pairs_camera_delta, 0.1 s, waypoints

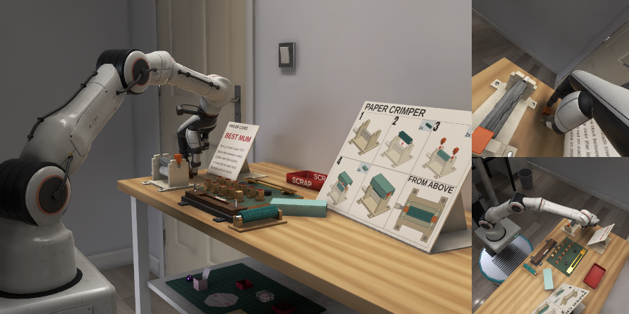R -146 35 1734, -1 98 20, -51 -18 84, 12, tips 21 42 177, 22 88 178, 10 64 91, -14 60 80, -31 59 73. Camera 365, -1 -99 -17

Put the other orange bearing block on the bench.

position x=+0 y=-15 z=-3 rotation rx=+0.0 ry=+0.1 rz=-0.1 grip=+19 thumb thumb_x=+0 thumb_y=-13 thumb_z=+0 index index_x=-1 index_y=+15 index_z=+0 middle middle_x=-1 middle_y=-2 middle_z=+8 ring ring_x=+0 ring_y=-2 ring_z=+6 little little_x=+1 little_y=-2 little_z=+5
